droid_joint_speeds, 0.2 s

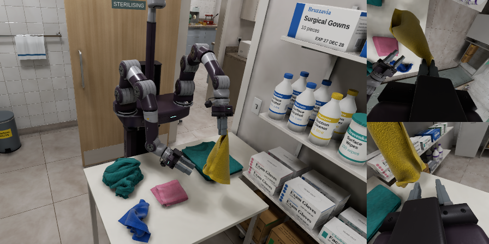R joints -7 17 79 71 -35 -60 8, 519 -26 1018, 74 58 -34, 61 -79 -1, 40. L joints -12 11 30 70 1 43 99, 574 81 1239, 43 -10 -90, 90 0 43, 7. Torso joints 828. Base. Camera 1291 -624 1815, -72 49 -48, 51 85 10

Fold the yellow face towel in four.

[-0.22, 0.19, -0.12, -0.22, 0.20, 0.11, 0.04, 0.58, 0.00, 0.00, 0.00, 0.00, 0.00, 0.00, 0.00, 0.94, 0.000, 0.000, 0.000, 0.00]
